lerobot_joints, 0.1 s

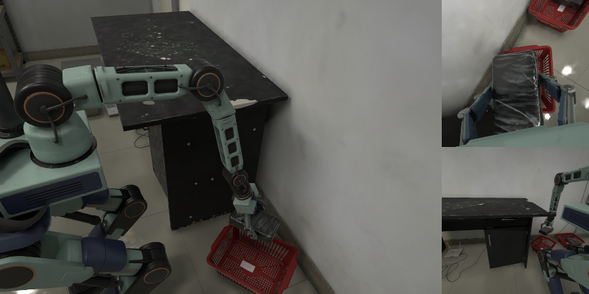R joints 4 87 -8 82 -1 -11 45, 585 -125 339, 36 -15 -92, -69 -70 -15, 115. Torso joints 173. Camera 95 -671 1283, 38 68 -63, 89 -46 5
{"j1.pos": 3.8, "j2.pos": 87.2, "j3.pos": -8.0, "j4.pos": 82.1, "j5.pos": -1.3, "j6.pos": -10.9, "j7.pos": 44.9, "grip.pos": 83, "t1.pos": 173.3}

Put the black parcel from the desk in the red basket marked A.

{"j1.pos": 3.8, "j2.pos": 86.4, "j3.pos": -8.0, "j4.pos": 83.0, "j5.pos": -1.9, "j6.pos": -10.9, "j7.pos": 45.3, "grip.pos": 77, "t1.pos": 149.8}
